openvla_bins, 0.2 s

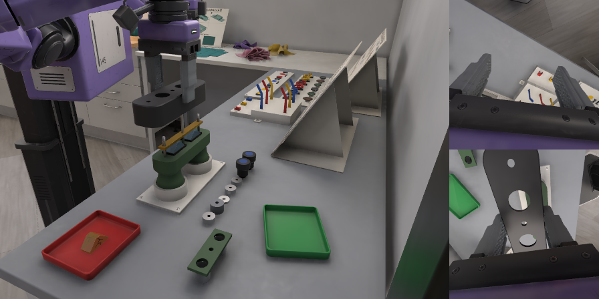R -95 -104 581, -1 89 45, -91 -19 36, 55. L -102 -330 980, -2 89 46, 10 -45 89, 94. Base. Camera 1269, 2 -89 -46

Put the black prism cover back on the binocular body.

129 122 158 128 128 128 134 128 128 128 128 128 128 255 128 128 128
